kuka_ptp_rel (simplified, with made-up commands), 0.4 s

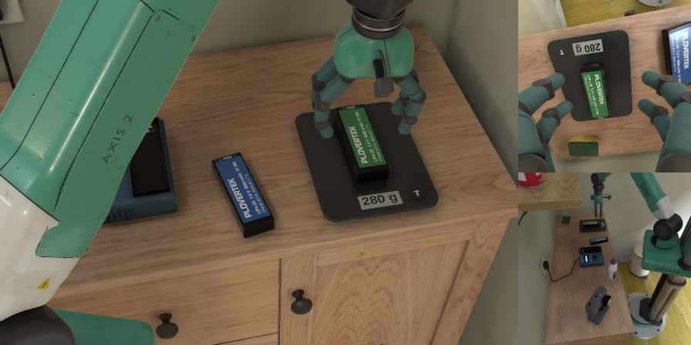R joints 32 42 89 0 49 -135, 514 -286 153, 0 1 -100, -21 98 1, 84, tips 18 -52 146, 18 49 147, -18 49 147, -18 -49 147. Torso joints 821. Camera -158 -265 805, 65 11 -75, 16 -99 -1

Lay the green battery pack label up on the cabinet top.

PTP_REL {A1 -2.79, A2 10.50, A3 -13.25, A4 -0.28, A5 2.62, A6 -2.99}
GRIP(69.8)
SET_thumb({thumb_x 0.0, thumb_y 4.7, thumb_z 0.2})
SET_index({index_x 0.0, index_y -7.9, index_z 0.0})
SET_middle({middle_x 0.0, middle_y -7.9, middle_z 0.0})
SET_ring({ring_x 0.0, ring_y 7.9, ring_z 0.0})
